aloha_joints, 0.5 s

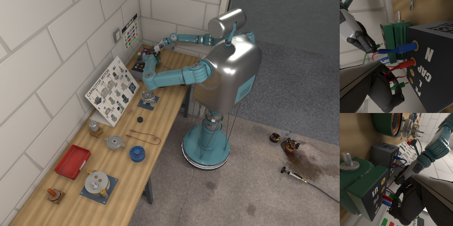R joints 67 -1 -62 42 99 -28 -124, 678 96 160, 84 29 -46, -33 95 0, 1, tips 18 36 106, 19 57 107, 6 45 62. L joints 67 40 -81 84 6 -39 7, 671 241 128, 70 48 -53, -57 82 0, 1, tips 18 -34 107, 19 -55 109, 6 -46 62. Torso joints 380. Base. Camera -563 1053 1323, 44 -43 -79, -68 -73 2
[1.163, 0.690, -1.414, 1.471, 0.106, -0.678, 0.114, 0.01, 0.018, -0.034, 0.107, 0.019, -0.055, 0.109, 0.006, -0.046, 0.062, 1.177, -0.021, -1.089, 0.738, 1.721, -0.488, -2.169, 0.01, 0.018, 0.036, 0.106, 0.019, 0.057, 0.107, 0.006, 0.045, 0.062, 0.380, 0.000, 0.000, 0.000]

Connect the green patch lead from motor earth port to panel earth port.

[1.142, 0.681, -1.409, 1.461, 0.078, -0.673, 0.129, 0.00, 0.019, -0.048, 0.099, 0.021, -0.041, 0.100, 0.006, -0.046, 0.062, 1.158, -0.033, -1.069, 0.713, 1.732, -0.488, -2.217, 0.00, 0.018, 0.045, 0.102, 0.020, 0.047, 0.100, 0.006, 0.045, 0.062, 0.380, 0.000, 0.000, 0.000]
